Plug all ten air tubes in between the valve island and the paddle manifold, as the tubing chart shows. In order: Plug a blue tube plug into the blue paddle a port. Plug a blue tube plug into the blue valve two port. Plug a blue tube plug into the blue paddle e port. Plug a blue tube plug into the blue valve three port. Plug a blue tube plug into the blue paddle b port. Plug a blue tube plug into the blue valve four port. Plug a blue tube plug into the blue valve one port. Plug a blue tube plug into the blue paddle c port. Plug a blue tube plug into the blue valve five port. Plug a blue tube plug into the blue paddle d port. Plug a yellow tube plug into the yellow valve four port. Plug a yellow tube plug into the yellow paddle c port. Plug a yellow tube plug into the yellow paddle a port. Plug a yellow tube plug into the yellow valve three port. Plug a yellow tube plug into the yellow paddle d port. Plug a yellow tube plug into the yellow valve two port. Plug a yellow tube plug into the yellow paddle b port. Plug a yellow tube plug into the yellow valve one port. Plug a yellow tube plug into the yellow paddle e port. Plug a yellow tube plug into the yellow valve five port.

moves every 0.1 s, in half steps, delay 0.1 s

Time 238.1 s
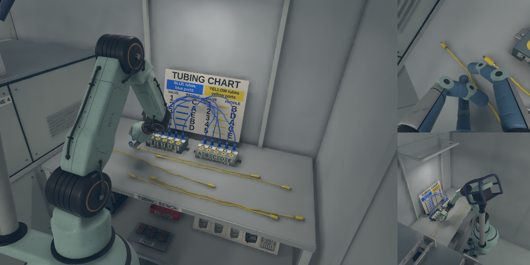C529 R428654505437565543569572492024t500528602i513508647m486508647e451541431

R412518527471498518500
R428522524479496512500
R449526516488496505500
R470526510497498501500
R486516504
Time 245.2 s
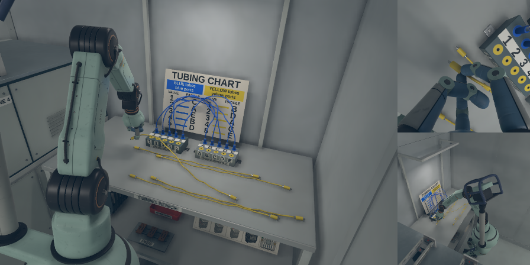C529 R438652509503596526600498496014t500528600i507499641m490501643e436536426

R580482493486490429500
R584484492486494422500
R593486497494494419500
R594488506503492421500
R578502526510492442500
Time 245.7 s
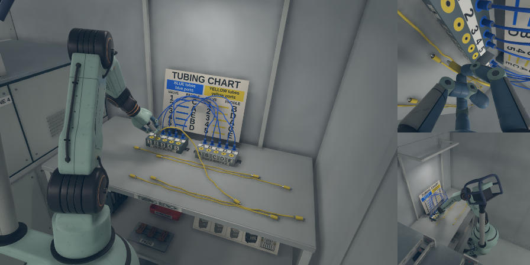C529 R464647507562576521576436506014t500528600i507499641m491501643e432539431

R556518542511492464500
R537524543508494480500
R520520536
R509510519
hold
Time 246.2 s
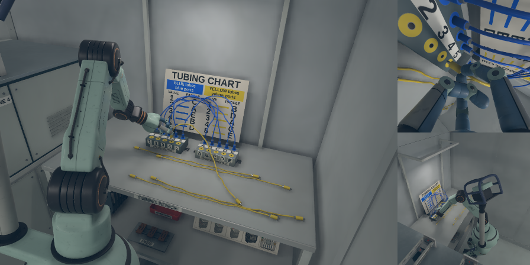C529 R476651517577558529559419504014t500528600i507499641m491500643e433548443

hold
R500502500501500498500
hold
hold
R501506498
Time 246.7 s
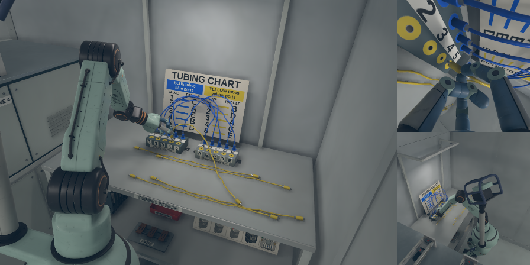C529 R476651517577557529558419504014t500528600i507499641m491500643e433549443

R501512498
R500514500
R500512500
R500510500
R500510500
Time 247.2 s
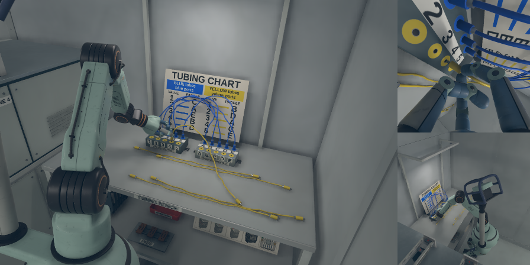C529 R476654517577557529558419504014t500528600i507499641m491500643e433550444

R496506499496500499500
R492502500492500500500
R491502501492500500500
R491502501492500498500
hold
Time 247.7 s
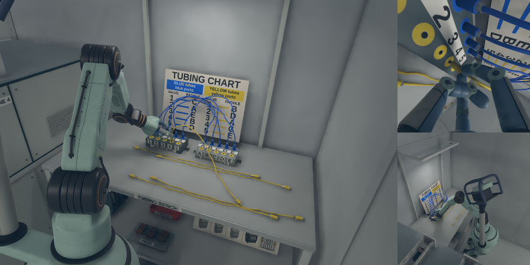C529 R475655517578557526557418509014t500528600i508500641m491501643e431552446

hold
R500500500
hold
hold
R500502500
R503504499
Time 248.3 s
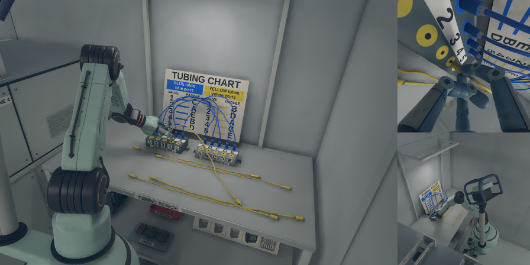C529 R474655517578557525557418509014t500528600i508500641m491501643e431552446

R501510498
R499514497
R498518499
R500522500t500499499i485495491m514495492
R501522498
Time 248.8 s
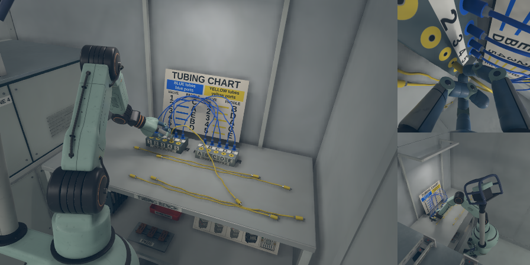C529 R474656517578557526557418509015t500528600i508503642m491504644e431553447

R501516498i485493490m513493491
R503514499t500500501m514492491
R504512501m514491491
R504500501497500501500
R506488502
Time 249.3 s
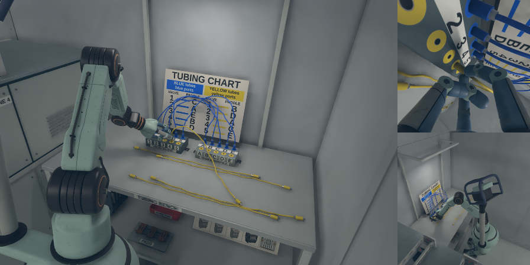C529 R474658517578557526556418509016t500528600i508504642m491506644e431554448

R506490502t500501502
R502494501i486498491m514497492
Rt500500499i486500492m514500493
hold
R498498499i506504502m496503500
Ri508504499m492504499
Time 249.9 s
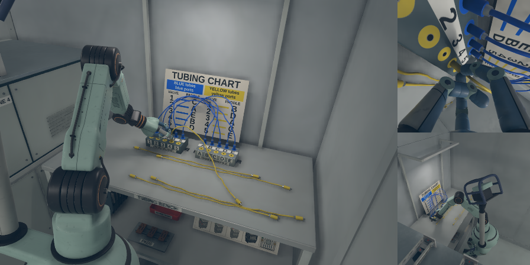C529 R475656517578557525557418510014t500528600i508498641m491499643e431552447

hold
Rt500500501i509505500m492505499
Ri507507504m494506503
Rt500501502i502506504m498506504
Ri498504504m502503504
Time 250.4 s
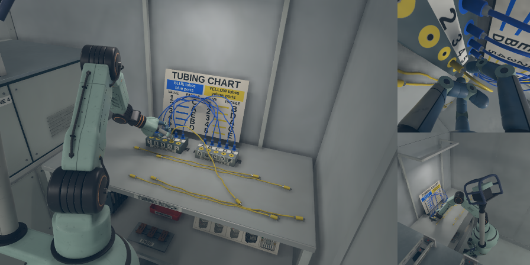C529 R475656517578557525557418510029t500528601i518506642m481506643e431552446

Ri498502503m503502502
Rt500499498i499501502m502501501
Rt500499498
hold
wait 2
R498492499t500500501
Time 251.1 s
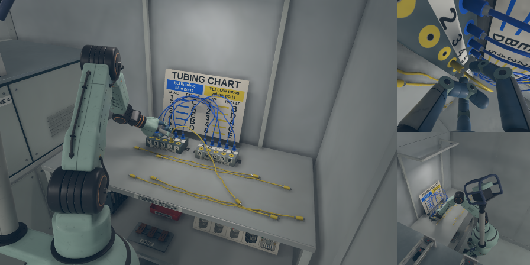C529 R475656517578557525557418510028t500528600i517509646m483510646e431552447

R494486498
R487484494t500501502
R478482491
R464482487
R453482483
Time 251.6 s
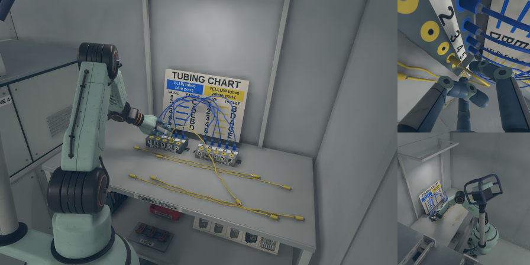C529 R472652515578557525557418510029t500528602i517509646m483510646e430550444

R446482479
R443484474
R448484452492496500500
R460484427480490496500
R480488402459480491500
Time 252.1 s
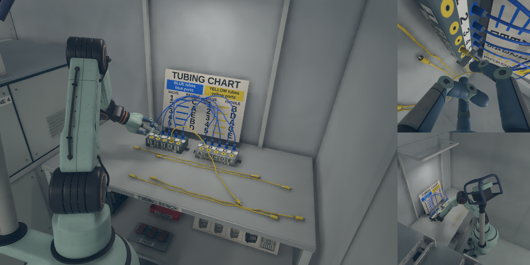C529 R456647505578558525556418515029t500529602i517509646m483510646e424543436

R500496391437470487500
R520502395424468487500
R536506402420472488500
R550508413419476490500
R557510423416478495500
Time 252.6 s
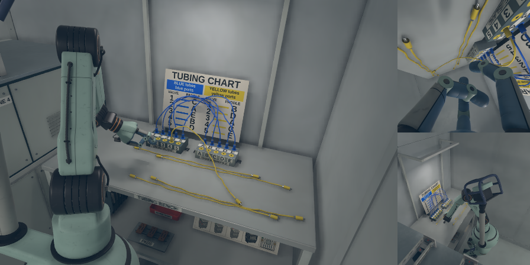C529 R459647480579560512538437568029t500529602i517509646m483510646e426536427

R567510433414482501500
R578512438415486505500
R584512446419488513500
R586512453423490520500
R589512456427494528500
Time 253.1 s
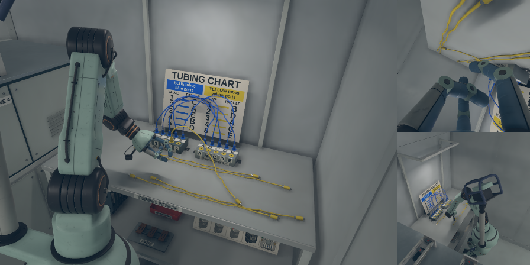C529 R478649461578559479522506597029t500529602i517509646m483510646e434538429

R592510461434496532500
R598510468438494537500
R604512469445494544500
R607512472454494547500
R612512476462494547500
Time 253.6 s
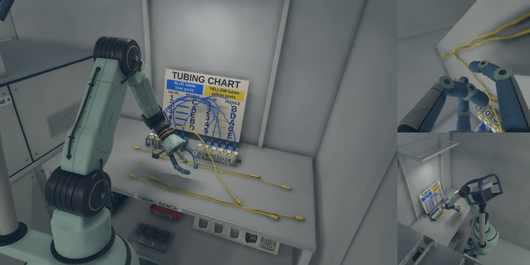C529 R504653450560559446503566575029t500529602i517509646m483510646e450545436

R613512480472494544500
R609514486481494536500
R595518492488496526500
R575524496492496519500
R550528494
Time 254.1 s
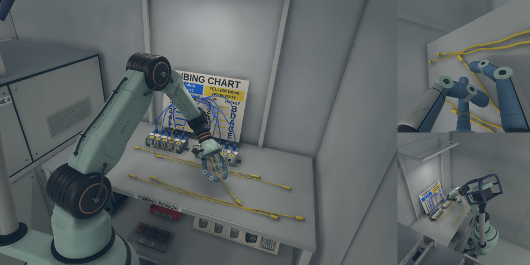C529 R534657445537564433471577557029t500529602i517509646m483510646e473558439

R527526494
R512516495
hold
R500502500500500500500
hold
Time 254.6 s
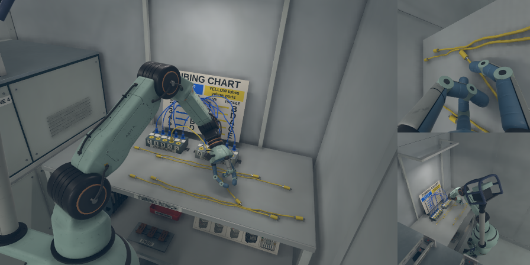C529 R540662444537564432469577556029t500529602i517509646m483510646e476561439

hold
R505502489
R511506478502500501500
R513512471
R514514469
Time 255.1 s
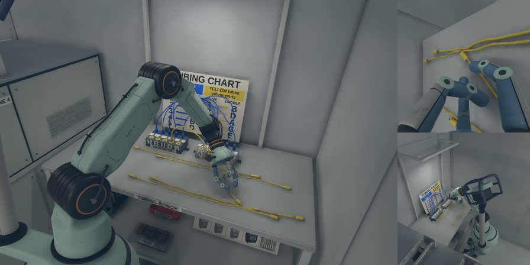C529 R541663441536564433469577556029t500529602i517509646m483510646e477561438

R513518471
R512522476
R509522486
R505522491
R501520496
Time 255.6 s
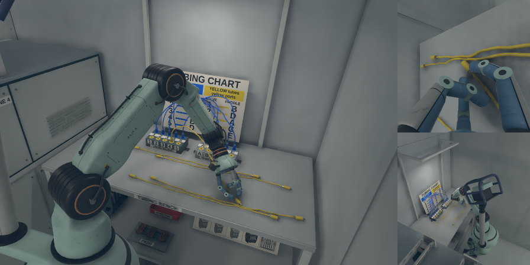C529 R545668435536564433469576556029t500529602i517509646m483510646e480562437

R501516498
hold
Ri499502501m500502501
Ri499505501m500504502
Ri499507502m501505503
Ri490500500m509499500
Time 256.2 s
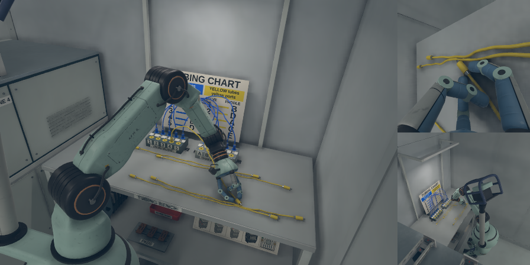C529 R545671434537564433469576556027t500529602i517507646m483508646e481564438

Ri483493491m517493491
Ri485493491
Ri492497494m510496493
R500500500i494502497m508500496
Ri493503498
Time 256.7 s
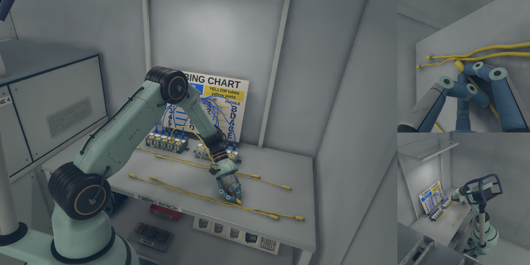C529 R545671434537564433469576556016t500529602i510503643m491503643e481564438

Rt500499499i493502498m507501497
Rt500499498i493500498m507500497
hold
Rm507499497
hold
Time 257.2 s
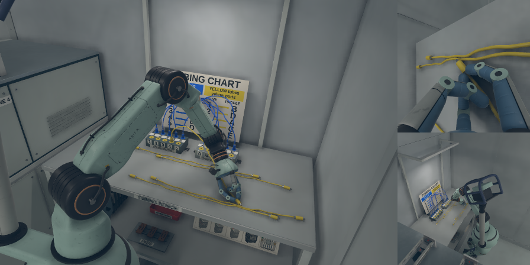C529 R545671434537564433469576556017t500528600i510506645m491505644e481564438

hold
Rt500500502i485491490m515492490
hold
Rt500501502i485493491
Ri486498493m514498492
Rt500500498i487500493m514500492
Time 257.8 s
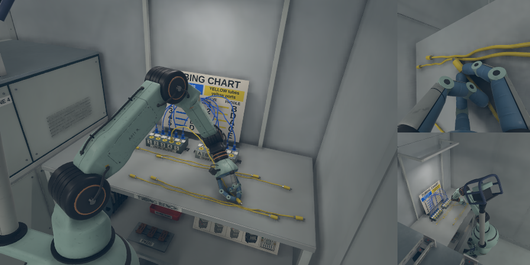C529 R545671434537564433469576556015t500528602i510500643m491499642e481564438

hold
hold
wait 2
R499476502
R497450503503502499500
R490420512514510496500
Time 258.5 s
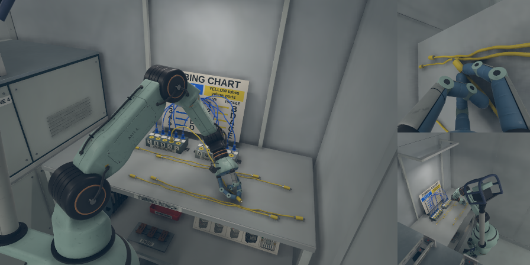C529 R545666434537565433469576557015t500528600i510501643m491500642e479561436

R485398521529520494500
R479382533545526495500
R474378544557528497500
R469378553565528499500
R465384560570528503500
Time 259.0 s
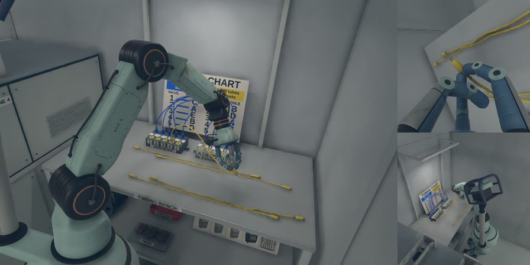C529 R538636445527588461488543589015t500528600i510501643m492500642e465539419

R464392568569530509500
R463396579562530517500
R465408586551524531500
R466414596546518539500
R468426603541508542500
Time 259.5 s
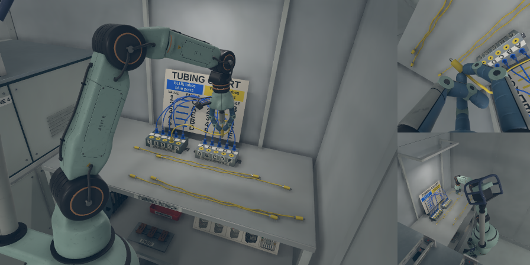C529 R527609469503600508510492599014t500528600i509501643m492500642e458532410

R468438611538498541500
R467454620536492534500
R472478619530488526500
R490536585519490514500
R515590546
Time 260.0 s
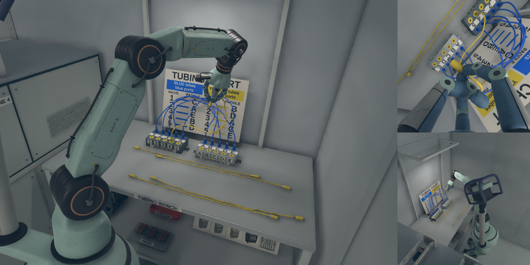C529 R519599497477592532509470595013t500528600i509501642m492500641e467539418

R529616509510496501500
R532622485519490500500
R525604479532480497500
R519584485546470493500
R513572491555466492500
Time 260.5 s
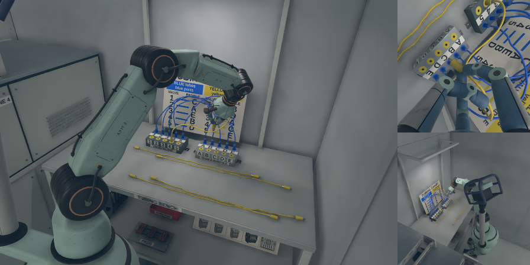C529 R525627498472584546498452587013t500528600i509501642m492500641e475546421

R512568495555464492500
R512572502550468493500
R510574507545472495500
R507564511528482496500
R505546510511492499500
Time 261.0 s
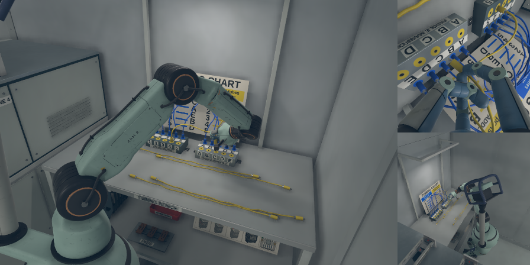C529 R528646499459559570474419553013t500528600i509501642m492500641e490557421

R500524506
hold
R500500500501502498500
hold
hold
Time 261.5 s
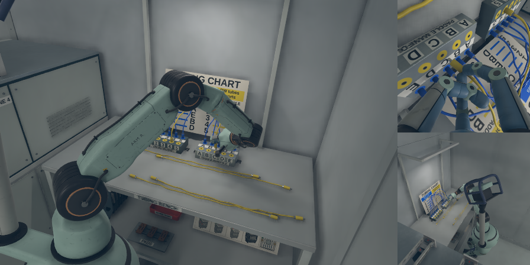C529 R528650500458557571473418550013t500528600i509501642m492500641e493562423

hold
hold
hold
hold
R503506499
R505512497
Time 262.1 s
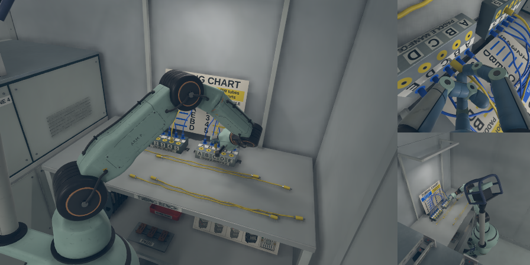C529 R528650500458557571473418550013t500528600i509501642m492500641e493562423

R503512499
R500510500
R500510500
R501510498
R501508496501500496500
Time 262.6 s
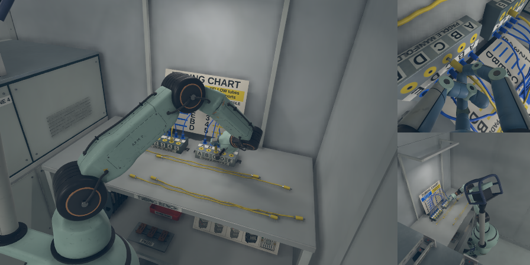C529 R529654500458557571473418550013t500528600i509501642m492500641e494564424

R502504492502500494500
R501502490502500492500
R501500490504500493500
R502500494
hold
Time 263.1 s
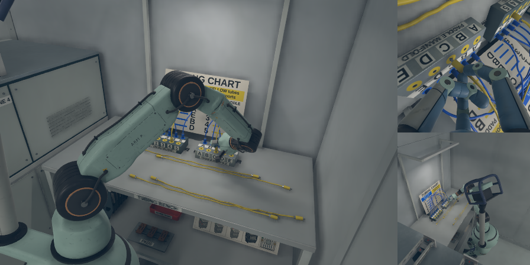C529 R529654498461557572469418548014t500528600i509503642m492502642e494563422

hold
hold
R500496500
R500490500
R500484500
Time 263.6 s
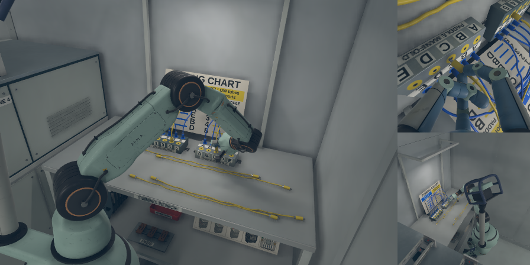C529 R530653498461557572468418548014t500528600i509502642m492501642e494562422

R500482500
R500488500
hold
hold
R498502506
R495504509
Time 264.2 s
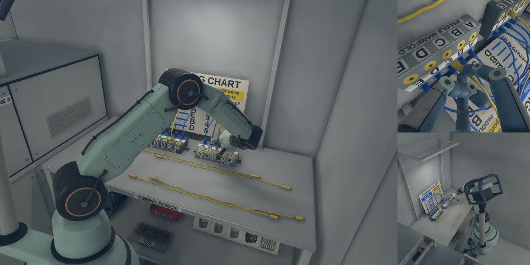C529 R530651498461557572468418548014t500528600i509502642m492501642e493561422

R495506509
R498508508
R501510504
R499512502
R500512500
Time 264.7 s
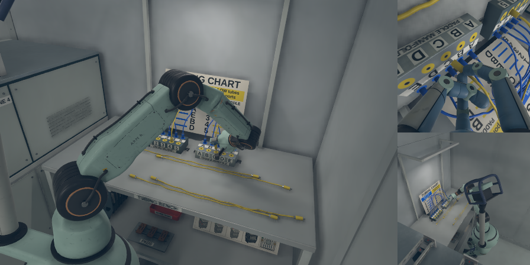C529 R529652500461557572468418548014t500528600i509502642m492501642e493562423

R501510498
R504506495
R504502493
R505502491
R505502491499500497500
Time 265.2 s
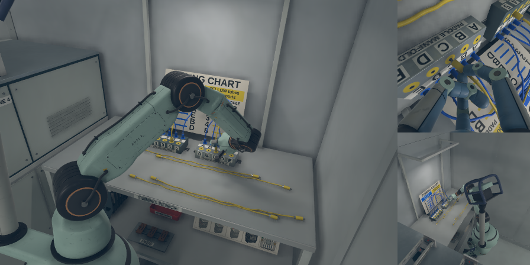C529 R529654499461557572468418548014t500528600i509502642m492502642e494563423

hold
hold
hold
hold
hold
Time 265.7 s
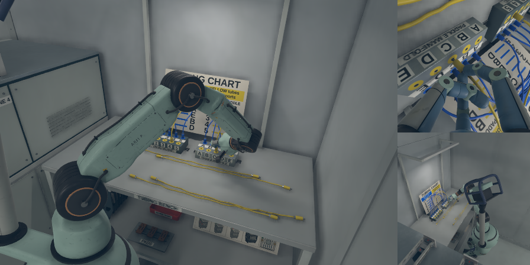C529 R530654498462558572468418548014t500528600i509503642m492502642e494563423

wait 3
R500504500
R500510500
R503516499
R503520499
R500522500t500500502
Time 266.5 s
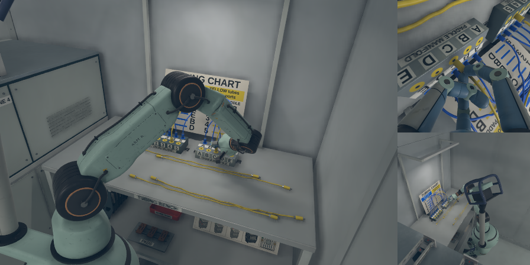C529 R530656497462558572468418548015t500528600i509505643m492504643e494563423

R500522500
R499518502i488493493
Rt500500499m513492491
R499512504t500500498
R498500506i489490492
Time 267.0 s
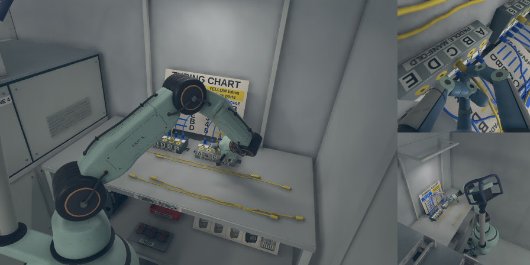C529 R530657497462557573468418547018t500528601i508508643m492507643e495565423

R496488507
R496490505
R500494500t500500501i489496493m513497492
Ri489499494m513499493
Rt500500502
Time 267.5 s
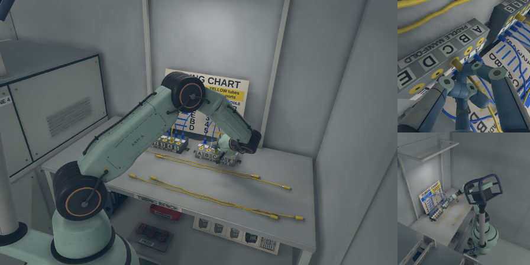C529 R530656498462558572468419548014t500528600i509501642m492500642e494564423

hold
Ri504503500m496503500
Rt500500498i507504499m493504499
Ri507504499
Ri509506501m491506501
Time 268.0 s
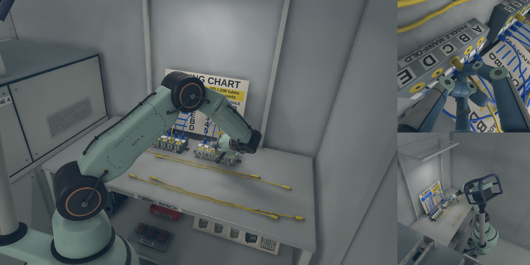C529 R530656498462558572468419548016t500528602i511502641m491502641e494563423

Ri506506504m494506504
Ri502504504m497505504
Rt500500501i498502503m500502503
Ri498501503m501501503
Rt500500502
